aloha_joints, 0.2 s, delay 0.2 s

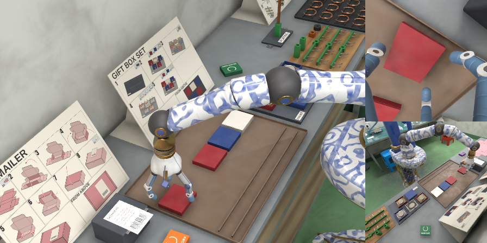R joints -42 70 -21 49 21 63 25, 584 352 46, 1 -1 -100, 100 0 1, 98, tips 0 -75 147, 42 25 146, -42 25 147. Torso joints 530. Base. Camera -44 1222 1172, 42 -65 -63, -86 -50 -6
[-0.740, 1.228, -0.361, 0.858, 0.370, 1.101, 0.442, 0.69, 0.000, -0.075, 0.147, 0.042, 0.025, 0.146, -0.042, 0.025, 0.147, 0.530, 0.000, 0.000, 0.000]

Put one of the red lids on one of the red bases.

[-0.737, 1.266, -0.351, 0.860, 0.373, 1.060, 0.440, 0.71, 0.000, -0.079, 0.146, 0.042, 0.024, 0.146, -0.042, 0.025, 0.147, 0.530, 0.000, 0.000, 0.000]
